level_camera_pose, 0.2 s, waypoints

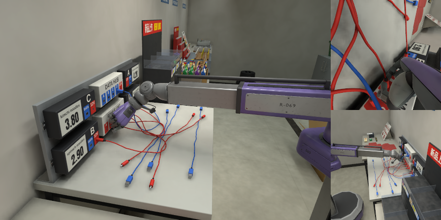R -225 459 894, -72 58 39, -25 31 -92, 0, tips 21 36 104, 20 57 102, 7 32 70, -8 28 65, -17 31 57. Base. Camera 1354, 1 39 92, 100 -2 0
R444615474428558539475531408000t500500500i500500500m500500500r500500500l500500500 B500500500

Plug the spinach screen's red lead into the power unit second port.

R444615473428558539475531408000t500508496i501493496
